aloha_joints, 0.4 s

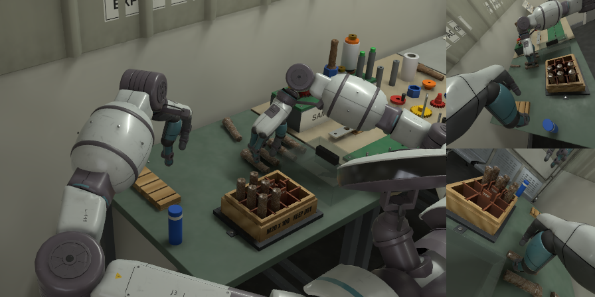R joints 113 51 -62 83 109 -81 -60, 820 -273 63, 7 2 -100, 3 100 2, 24, tips 21 27 153, 22 88 155, 9 54 93. L joints 140 46 -79 99 105 -71 -5, 758 96 254, 0 0 -100, -49 87 0, 34, tips 21 -20 153, 21 -95 155, 9 -54 93. Torso joints 242. Base. Camera -321 857 1126, 64 -54 -55, -63 -78 3
[2.449, 0.804, -1.378, 1.729, 1.831, -1.245, -0.087, 0.29, 0.021, -0.020, 0.153, 0.021, -0.095, 0.155, 0.009, -0.054, 0.093, 1.972, 0.892, -1.086, 1.448, 1.904, -1.419, -1.042, 0.20, 0.021, 0.027, 0.153, 0.022, 0.088, 0.155, 0.009, 0.054, 0.093, 0.242, 0.000, 0.000, 0.000]

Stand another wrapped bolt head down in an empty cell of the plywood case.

[2.449, 0.804, -1.378, 1.730, 1.831, -1.245, -0.086, 0.29, 0.021, -0.020, 0.153, 0.021, -0.095, 0.155, 0.009, -0.054, 0.093, 1.924, 0.891, -1.084, 1.448, 1.884, -1.385, -1.066, 0.12, 0.021, 0.033, 0.153, 0.023, 0.081, 0.155, 0.009, 0.054, 0.092, 0.242, 0.000, 0.000, 0.000]
